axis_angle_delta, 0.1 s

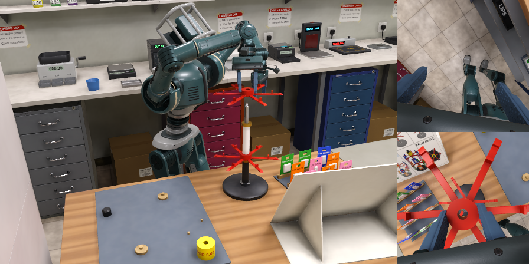R 489 -232 444, 18 -29 -94, -84 -55 1, 46. L 328 257 244, 0 0 -100, 0 -100 0, 110. Base. Camera 1074 -1483 907, -49 76 -42, 85 53 -3

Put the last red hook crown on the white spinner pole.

right position: -0.1 0.0 -1.9; gripper: 3.6
left position: 0.0 0.0 0.0
base: 0.0 0.0 0.0
